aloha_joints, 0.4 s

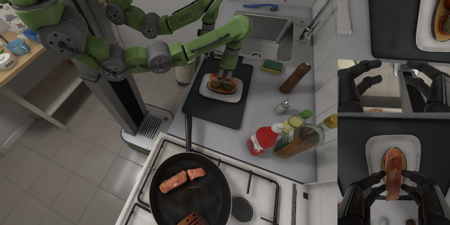R joints -34 33 40 34 128 137 69, 553 115 90, 0 0 -100, -5 100 0, 33, tips 18 -24 146, 18 25 146, -18 24 146, -18 -24 146. L joints 11 -40 93 64 111 159 -167, 413 259 90, 0 0 -100, 5 -100 0, 48, tips 19 32 131, 18 -32 131, -18 -32 131, -18 31 131. Torso joints 745. Base. Camera 561 -468 681, -27 44 -86, 92 39 -9
[0.185, -0.698, 1.617, 1.116, 1.936, 2.769, -2.913, 0.38, 0.019, 0.032, 0.131, 0.018, -0.032, 0.131, -0.018, -0.032, 0.131, -0.018, 0.031, 0.131, -0.586, 0.577, 0.702, 0.595, 2.236, 2.390, 1.205, 0.26, 0.018, -0.024, 0.146, 0.018, 0.025, 0.146, -0.018, 0.024, 0.146, -0.018, -0.024, 0.146, 0.745, 0.000, 0.000, 0.000]

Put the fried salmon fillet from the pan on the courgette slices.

[0.184, -0.698, 1.618, 1.115, 1.935, 2.769, -2.913, 0.38, 0.019, 0.031, 0.131, 0.018, -0.031, 0.131, -0.018, -0.031, 0.131, -0.018, 0.031, 0.131, -0.582, 0.582, 0.664, 0.609, 2.261, 2.354, 1.227, 0.15, 0.018, -0.020, 0.145, 0.018, 0.019, 0.145, -0.018, 0.018, 0.145, -0.018, -0.018, 0.145, 0.744, 0.000, 0.000, 0.000]
